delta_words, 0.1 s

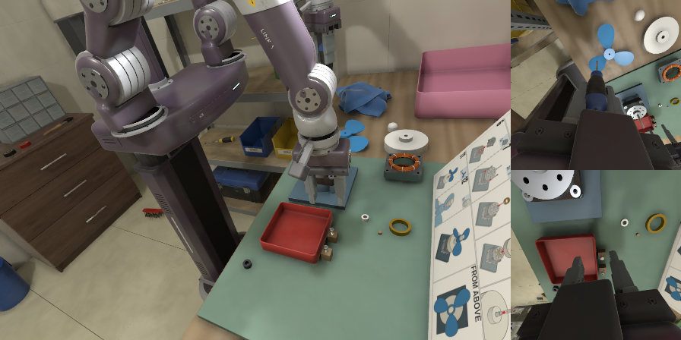R 53 389 413, 1 100 0, 93 -1 -36, 44. L 143 240 808, 0 100 0, 41 0 -91, 29. Base. Camera 497, -14 57 81, 97 24 0

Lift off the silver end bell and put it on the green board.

R right 4 up 32 away 34 cw 23 L right 0 tipaway 0 close 29 B500500500
